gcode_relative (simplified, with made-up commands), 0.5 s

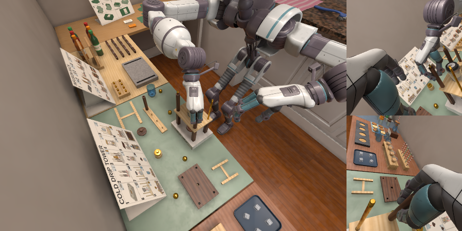R 707 282 258, 0 6 -100, 64 76 4, 8, tips 22 42 153, 34 73 155, 9 68 155. L 630 454 394, 28 -19 -94, -77 54 -34, 69, tips 21 -13 153, 29 -102 155, 5 -103 155. Base. Camera 1012 570 861, -31 -48 -82, -81 59 -4

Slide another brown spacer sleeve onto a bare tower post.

T1 G91 G1 X-0.2 Y0.0 Z-1.7 A0.0 B0.0 C0.0 S0.0
T1 M100 (thumb) -0.5 -8.1 2.2
T1 M100 (index) 1.1 6.3 2.1
T1 M100 (middle) 0.1 2.2 0.8
T2 G91 G1 X0.0 Y0.0 Z0.0 A0.0 B0.0 C0.0 S69.1
